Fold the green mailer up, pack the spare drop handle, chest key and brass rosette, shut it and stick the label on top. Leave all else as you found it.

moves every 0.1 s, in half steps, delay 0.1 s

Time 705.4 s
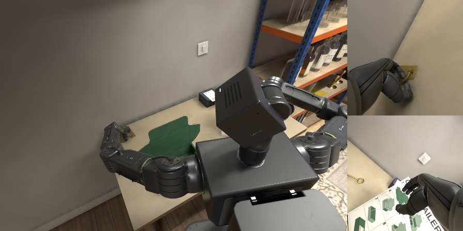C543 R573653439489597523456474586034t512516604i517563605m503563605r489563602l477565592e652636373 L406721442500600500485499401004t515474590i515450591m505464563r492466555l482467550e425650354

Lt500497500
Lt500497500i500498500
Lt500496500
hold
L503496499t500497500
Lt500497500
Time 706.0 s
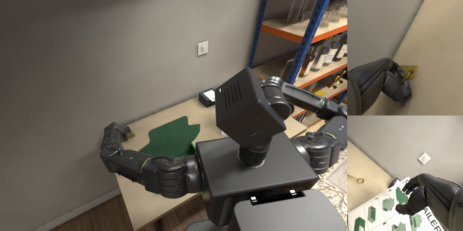C543 R573653439489597523456474586034t512516604i517563605m503563605r489563602l477565592e652636373 L406721442500600499485499401000t515468591i515448591m505464563r492466555l482467550e425650354

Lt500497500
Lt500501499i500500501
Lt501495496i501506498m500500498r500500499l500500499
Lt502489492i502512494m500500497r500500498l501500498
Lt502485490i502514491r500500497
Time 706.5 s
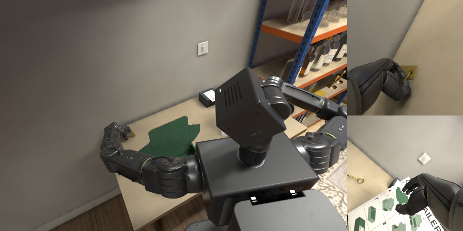C543 R573653439489597523456474586034t512516604i517563605m503563605r489563602l477565592e652636373 L406721442500600499485499401000t515465589i516450590m505464561r492466554l482467550e425650354

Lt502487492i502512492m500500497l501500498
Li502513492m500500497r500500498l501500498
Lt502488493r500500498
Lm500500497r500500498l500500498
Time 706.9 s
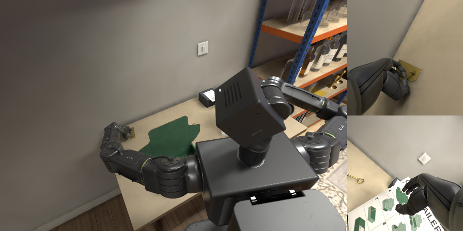C543 R573653439489597523456474586034t512516604i517563605m503563605r489563602l477565592e652636373 L406721442500600499485499401000t513464588i517451590m505463558r492467552l483467547e425650354

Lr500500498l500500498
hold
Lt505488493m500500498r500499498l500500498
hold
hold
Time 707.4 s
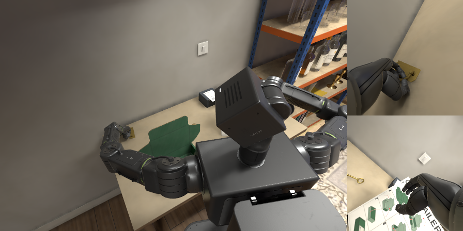C543 R573653439489597523456474586034t512516604i517563605m503563605r489563602l477565592e652636373 L406721442500600500485500401000t513464588i516451590m505463555r492466549l482467544e425650354

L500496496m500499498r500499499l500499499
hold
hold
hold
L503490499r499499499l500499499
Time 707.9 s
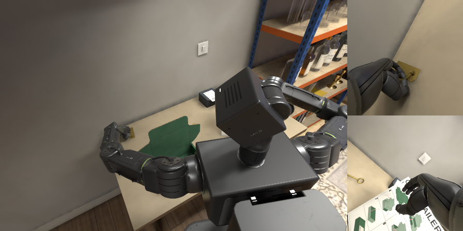C543 R573653439489597523456474586034t512516604i517563605m503563605r489563602l477565592e652636373 L406721442500600500485500401000t513464588i516451590m505462553r492465548l482466543e425650354

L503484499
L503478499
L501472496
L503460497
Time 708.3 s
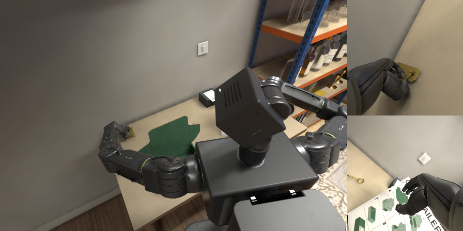C543 R573653439489597523456474586034t512516604i517563605m503563605r489563602l477565592e652636373 L406719442499600499485499401000t513464588i516451590m505462553r491464547l482465543e424649353

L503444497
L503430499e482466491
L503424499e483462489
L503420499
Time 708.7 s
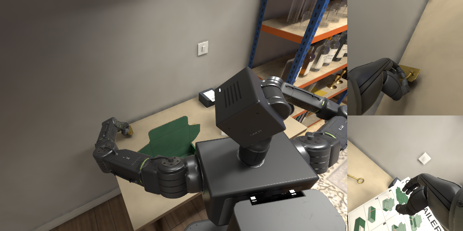C543 R573653439489597523456474586034t512516604i517563605m503563605r489563602l477565592e652636373 L406710442499600499485499401000t514464588i516451591m505462553r491464547l481465543e421645351

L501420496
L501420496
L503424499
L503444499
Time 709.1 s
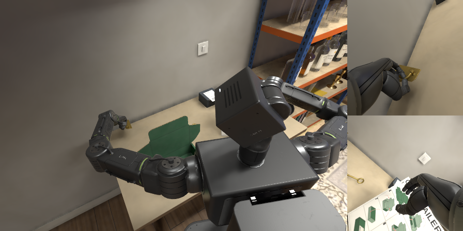C543 R573653439489597523456474586034t512516604i517563605m503563605r489563602l477565592e652636373 L406697442499600500485499401000t514464588i516451591m505462553r491464547l481465543e418638348

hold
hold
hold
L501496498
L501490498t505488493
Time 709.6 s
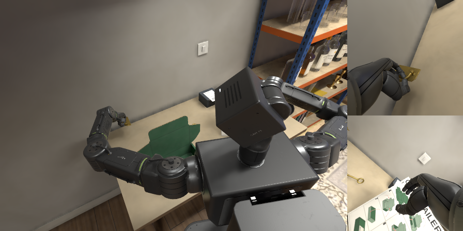C543 R573653439489597523456474586034t512516604i517563605m503563605r489563602l477565592e652636373 L406692442499600499485499401000t514464588i516451591m505462553r491464547l481465543e417636347

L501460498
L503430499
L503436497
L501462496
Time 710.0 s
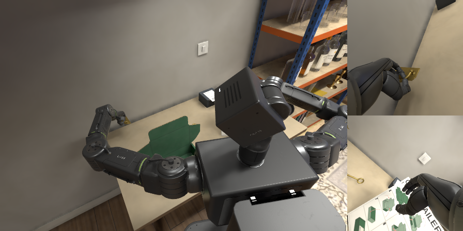C543 R573653440489597523456474586034t512516604i517563605m503563605r489563602l477565592e652636373 L406687442500600499485499401000t515464589i516451591m505462553r491464547l481465543e416634347

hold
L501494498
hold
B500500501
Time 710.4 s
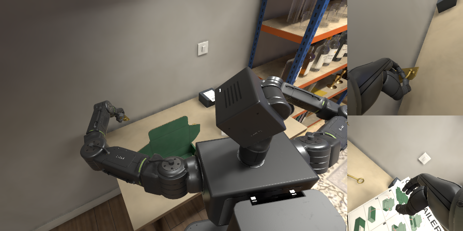C543 R573653439489597523456474586034t512516604i517563605m503563605r489563602l477565592e652636373 L406683442499600499485499401000t516464589i515451591m505462553r491464547l481465543e416633346

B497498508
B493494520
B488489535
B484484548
